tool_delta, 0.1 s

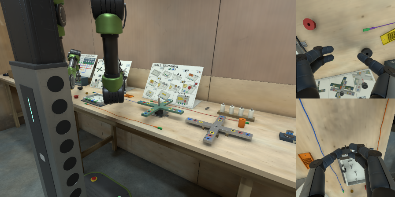R -209 324 1106, -6 100 -6, -62 -9 -78, 14, tips 0 -17 145, 12 17 147, -12 12 147. L -612 301 1370, 0 100 0, -60 0 80, 54, tips 0 36 134, 12 -35 135, -12 -35 136. Base. Camera 412, 0 32 95, 100 0 0

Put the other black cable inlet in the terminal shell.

R440486503502500500486t500504499i500495498m500500500 L500500500500500500501t500500500i500500500m500500500 B500500500
